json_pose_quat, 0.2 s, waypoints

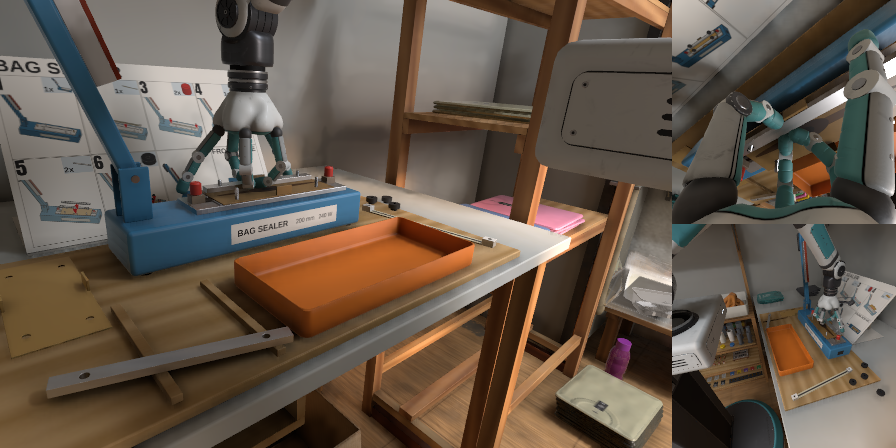R 627 184 89, -1 0 -100, -100 -4 1, 14, tips 0 -15 132, 98 -32 140, 7 13 133, -7 13 132, -98 -32 140. Base. Camera 34 494 264, 72 -61 -33, -63 -78 6
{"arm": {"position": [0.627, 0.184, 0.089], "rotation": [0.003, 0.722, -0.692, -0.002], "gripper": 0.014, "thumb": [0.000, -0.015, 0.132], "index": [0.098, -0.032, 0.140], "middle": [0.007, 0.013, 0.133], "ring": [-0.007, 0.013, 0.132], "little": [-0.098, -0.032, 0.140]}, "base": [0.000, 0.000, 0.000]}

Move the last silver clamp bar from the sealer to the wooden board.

{"arm": {"position": [0.627, 0.184, 0.099], "gripper": 0.000, "thumb": [0.000, 0.000, 0.121], "index": [0.093, -0.030, 0.143], "middle": [0.002, -0.002, 0.121], "ring": [-0.003, 0.000, 0.122], "little": [-0.092, -0.030, 0.144]}}
